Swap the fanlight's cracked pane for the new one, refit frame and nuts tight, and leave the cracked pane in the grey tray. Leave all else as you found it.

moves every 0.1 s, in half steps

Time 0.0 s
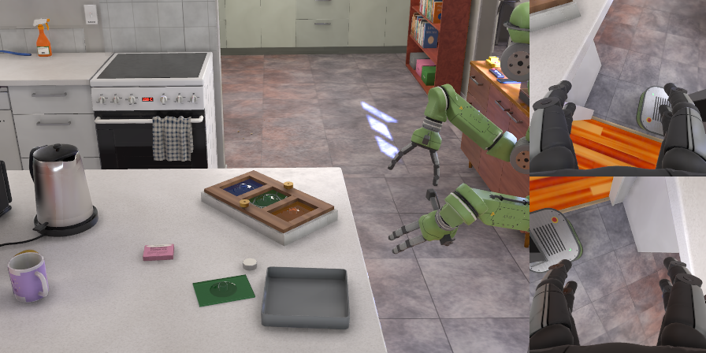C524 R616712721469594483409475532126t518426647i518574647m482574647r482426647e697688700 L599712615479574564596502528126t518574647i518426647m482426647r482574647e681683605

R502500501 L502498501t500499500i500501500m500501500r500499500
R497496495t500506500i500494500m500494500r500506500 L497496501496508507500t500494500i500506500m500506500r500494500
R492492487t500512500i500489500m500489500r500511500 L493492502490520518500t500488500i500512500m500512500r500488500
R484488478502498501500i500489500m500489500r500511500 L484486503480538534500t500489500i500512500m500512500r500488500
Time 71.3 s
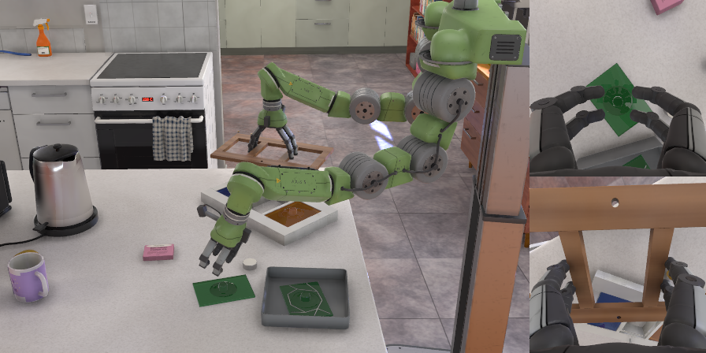C524 R504702746500600501592500460126t518426646i518573646m482573646r482427646e577660735 L469709583467593514538500593033t519525631i518475630m482475630r482526631e559661607

L499518502
L499532504
L498540506499502502500
L499544504
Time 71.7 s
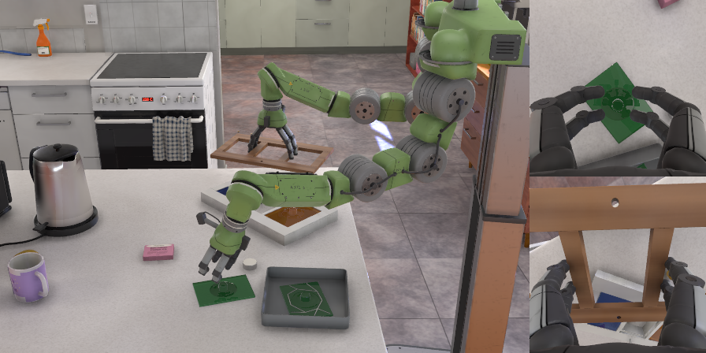C524 R503702746500600501592500460126t518426646i518573646m482573646r482427646e577660735 L468715584467593514538500592033t519525631i518475630m482475630r482526631e559663608

L499540504
L499532502
L501526503
L504518501
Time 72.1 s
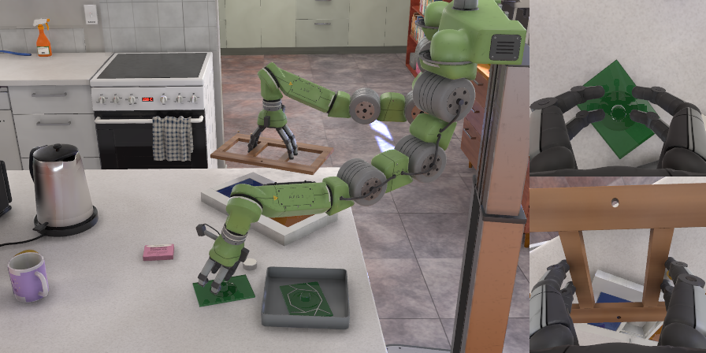C524 R503702746500600501592500460126t518426646i518573646m482573646r482427646e577660735 L467723584467593514539500592033t519525631i518475630m482475630r482526631e558666608

L504510501
L504502501
hold
hold
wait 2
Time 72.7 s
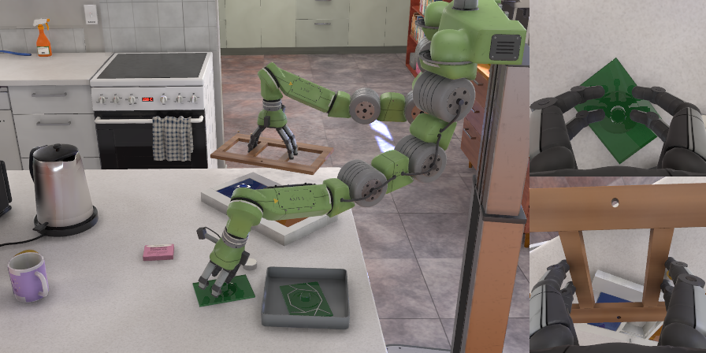C524 R503702746500600501592500460126t518426646i518573646m482573646r482427646e577660735 L467724584467593514539500592033t519525631i518475630m482475630r482526631e559667608

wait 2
Lt500493500i500505500m500505500r500494500
L504500501t500487500i500511500m500511500r500489500
Li500512500m500512500r500488500
Lt500502500i500501500m500501500r500499500
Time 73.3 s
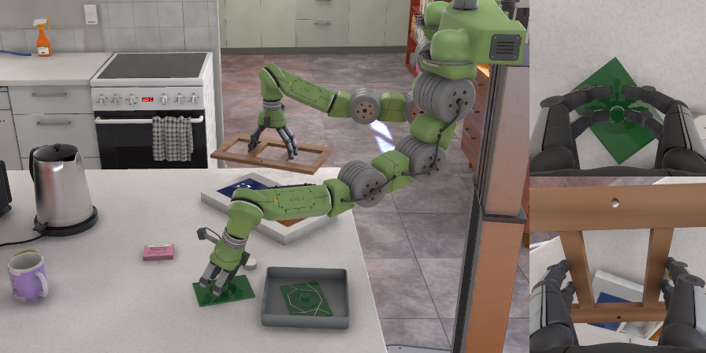C524 R503702746500600501592500460126t518426646i518573646m482573646r482427646e577660735 L467725584467593514539500592012t519513631i518485631m482483631r482517631e559667608

Lt500503499i500501498m500502498r500498498
Lt500501498i500502497m500505496r500495496
Li500505497m500507496r500493496
Lt500495498i500507497m500508496r500491496
